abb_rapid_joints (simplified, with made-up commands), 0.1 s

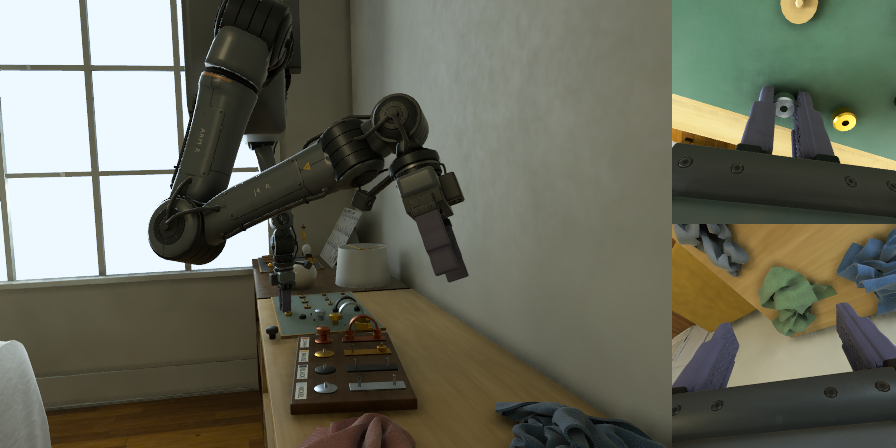R joints -24 5 30 139 -1 -99 0, 285 -480 327, 21 -39 -90, 42 86 -27, 94. L joints -31 76 -46 87 -12 -9 -83, 70 555 23, 0 0 -100, 26 -97 0, 21. Torso joints 603. Base. Camera 77 -1115 448, 10 99 -9, 99 -10 -3
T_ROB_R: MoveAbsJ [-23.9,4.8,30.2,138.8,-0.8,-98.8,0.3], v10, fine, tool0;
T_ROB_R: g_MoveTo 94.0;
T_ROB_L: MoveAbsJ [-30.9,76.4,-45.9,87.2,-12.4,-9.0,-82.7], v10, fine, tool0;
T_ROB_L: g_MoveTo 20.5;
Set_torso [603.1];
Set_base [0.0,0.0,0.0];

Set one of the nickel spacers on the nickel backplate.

T_ROB_R: MoveAbsJ [-23.9,4.8,30.1,138.8,-0.8,-98.8,0.5], v10, fine, tool0;
T_ROB_L: MoveAbsJ [-32.3,79.4,-45.8,90.4,-11.4,-9.4,-80.6], v150, fine, tool0;
T_ROB_L: g_MoveTo 0.0;
